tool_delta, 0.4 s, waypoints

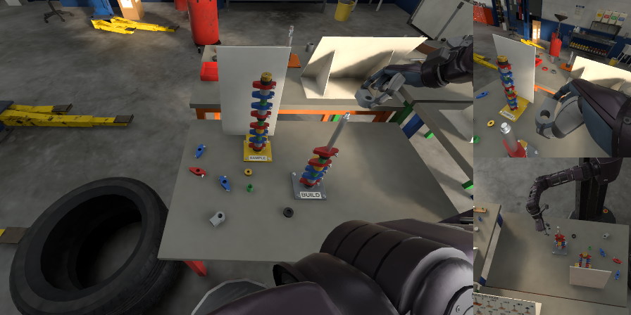R 334 309 437, -49 87 -1, -2 0 100, 30, tips 13 10 104, 13 67 105, 5 38 53, -9 36 47, -18 35 43. Base. Head -28 52. Camera 1405, 0 79 61, 100 0 0

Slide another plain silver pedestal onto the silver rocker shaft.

R553468519498500504485t501523496i502479495m500500501r500500500l501499501 B500500500 E500500
